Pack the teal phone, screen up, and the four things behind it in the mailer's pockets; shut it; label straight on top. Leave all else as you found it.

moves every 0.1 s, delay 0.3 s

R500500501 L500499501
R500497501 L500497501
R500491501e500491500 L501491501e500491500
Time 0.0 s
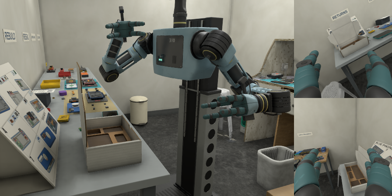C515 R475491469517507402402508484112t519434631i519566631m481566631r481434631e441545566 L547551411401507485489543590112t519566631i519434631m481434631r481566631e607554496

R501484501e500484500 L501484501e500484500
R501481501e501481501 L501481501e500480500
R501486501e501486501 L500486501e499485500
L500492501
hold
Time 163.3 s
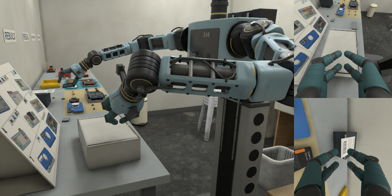C515 R381557544422559477444419483020t519482631i519518631m481518631r481482631e495507582 L475551396465565568589500546004t519510631i519490631m481490631r481510631e571518356

R502498499
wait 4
R499503499498501504500
R497508498497502510500
R495513497496502516500
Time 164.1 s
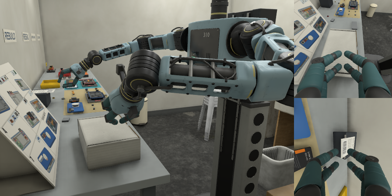C515 R381556544422559477444419483020t519482631i519518631m481518631r481482631e495507582 L475551396465565568589500546004t519510631i519490631m481490631r481510631e571518356

R494517493494501521500
R493518491493501523500
R493519491493501523500
R490518497494502520500
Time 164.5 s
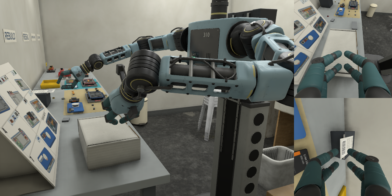C515 R379559543415547477455412487020t519482631i519518631m481518631r481482631e495511582 L475551396465565568589500546004t519510631i519490631m481490631r481510631e571518356

R487517502496503515500
R485514505497503510500
R484509502
R488505499
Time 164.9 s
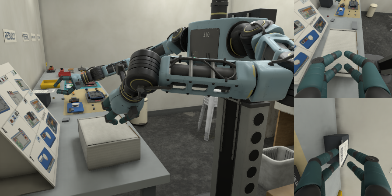C515 R375564539407525474475403493020t519482631i519518631m481518631r481482631e498530576 L475551396465565568589500546004t519510631i519490631m481490631r481510631e571518356

R493501498500501501500
hold
Rt500505500i500494500m500495500r500504500
hold
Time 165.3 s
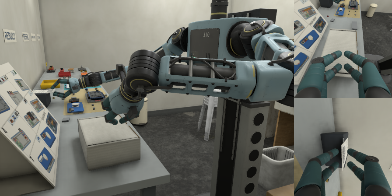C515 R371566540405521475480402495020t519482631i519518631m481518631r481482631e496536569 L475551396465565568589500546004t519510631i519490631m481490631r481510631e571518356

Rt500506500i500494500m500495500r500505500
Rt500506500i500494500m500495500r500505500
Rt500506500i500494500m500495500r500505500
Rt500506500i500494500m500495500r500505500
